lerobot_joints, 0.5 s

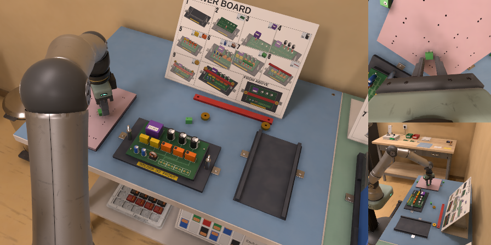R joints -23 30 5 92 -3 58 73, 527 251 24, 0 0 -100, 68 73 0, 28. Torso joints 410. Base. Camera -12 -209 760, 61 22 -76, 40 -91 6
{"j1.pos": -23.4, "j2.pos": 30.2, "j3.pos": 5.3, "j4.pos": 92.0, "j5.pos": -3.3, "j6.pos": 58.1, "j7.pos": 72.8, "grip.pos": 25, "t1.pos": 410.4, "forward.pos": 0.0, "left.pos": 0.0, "turn_left.pos": 0.0}

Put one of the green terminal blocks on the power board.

{"j1.pos": -12.6, "j2.pos": 30.8, "j3.pos": 15.5, "j4.pos": 87.5, "j5.pos": 1.1, "j6.pos": 65.5, "j7.pos": 36.7, "grip.pos": 25, "t1.pos": 410.4, "forward.pos": 0.0, "left.pos": 0.2, "turn_left.pos": 0.0}
